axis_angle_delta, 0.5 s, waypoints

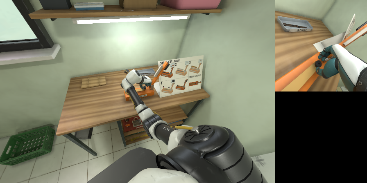R 518 -430 892, 2 -14 -99, 16 -98 14, 30, tips 14 24 124, 24 70 125, 6 69 125, -10 41 59, -22 40 53. Base. Head -34 45. Camera 77 -49 1449, 56 -39 -73, -56 -83 2

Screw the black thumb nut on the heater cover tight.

position: -0.1 -0.1 -0.2; rotation: 0.00 -0.01 1.00 60.2; gripper: 3.1; thumb: 0.1 0.0 0.1; index: 0.0 0.1 0.0; middle: 0.1 0.1 0.1; ring: 0.0 0.0 0.5; little: 0.0 -0.1 0.5
base: 0.0 0.0 0.0
head: 0.1 0.1
